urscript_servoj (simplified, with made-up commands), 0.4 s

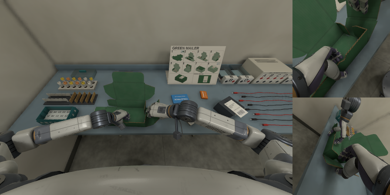R joints 34 47 -61 130 43 -52 -9, 404 -47 103, 31 9 -95, 22 96 16, 33, tips 15 17 124, 22 64 125, 4 64 124, -13 70 122, -28 70 110. L joints 36 55 -74 125 26 -56 53, 402 137 18, -9 -7 -99, -91 42 5, 45, tips 15 -17 124, 20 -79 125, 4 -75 123, -12 -75 121, -27 -77 109. Torso joints 732. Base. Head 0 52. Camera 122 -1 637, 62 0 -79, 0 -100 0
right: servoj([0.5893, 0.8194, -1.0641, 2.2683, 0.7484, -0.9017, -0.1541])
right: rq_move(168)
right: set_thumb([0.015, 0.017, 0.124])
right: set_index([0.022, 0.064, 0.125])
right: set_middle([0.004, 0.064, 0.124])
right: set_ring([-0.013, 0.070, 0.122])
right: set_little([-0.028, 0.070, 0.110])
left: servoj([0.6313, 0.9682, -1.2859, 2.1796, 0.4610, -0.9696, 0.9334])
left: rq_move(135)
left: set_thumb([0.015, -0.017, 0.124])
left: set_index([0.020, -0.079, 0.125])
left: set_middle([0.004, -0.075, 0.123])
left: set_ring([-0.012, -0.075, 0.121])
left: set_little([-0.027, -0.077, 0.109])
set_torso([0.732])
set_base([0.000, 0.000, 0.0000])
set_head([-0.0010, 0.9064])

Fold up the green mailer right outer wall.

right: servoj([0.6869, 0.8965, -1.0209, 2.3010, 0.9726, -0.9429, -0.2048])
right: rq_move(147)
right: set_index([0.021, 0.072, 0.125])
right: set_middle([0.004, 0.073, 0.125])
right: set_ring([-0.013, 0.073, 0.122])
right: set_little([-0.027, 0.075, 0.109])
left: servoj([0.6353, 0.9546, -1.3002, 2.1479, 0.4954, -0.9717, 0.9133])
left: rq_move(128)
left: set_index([0.021, -0.082, 0.126])
left: set_middle([0.004, -0.078, 0.125])
left: set_ring([-0.012, -0.076, 0.121])
set_base([0.000, 0.000, -0.0004])
set_head([-0.0030, 0.9066])
